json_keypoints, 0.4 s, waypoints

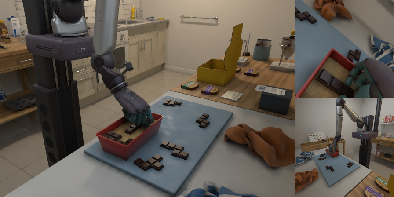R 466 -100 51, -1 3 -100, 100 7 0, 9, tips 18 30 106, 18 64 107, 6 45 63, -10 43 56, -22 42 51. Base. Camera 869 -644 450, -51 76 -40, 83 56 1
{"arm": {"points": [466.8, -102.8, 170.7, 451.6, -100.8, 50.8, 480.7, -98.8, 50.7], "thumb": [18.1, 30.0, 106.2], "index": [17.7, 63.6, 107.5], "middle": [6.4, 44.8, 62.7], "ring": [-10.4, 43.2, 55.5], "little": [-22.1, 42.0, 51.0]}, "base": [0.0, 0.0, 0.000]}

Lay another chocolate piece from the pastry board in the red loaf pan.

{"arm": {"points": [466.9, -102.9, 170.8, 449.7, -101.0, 50.9, 482.9, -98.8, 50.8], "thumb": [17.7, 26.0, 107.2], "index": [17.0, 66.7, 107.6], "middle": [6.4, 44.8, 62.6], "ring": [-10.6, 43.5, 55.3], "little": [-21.5, 41.3, 51.0]}, "base": [-0.1, 0.0, 0.000]}
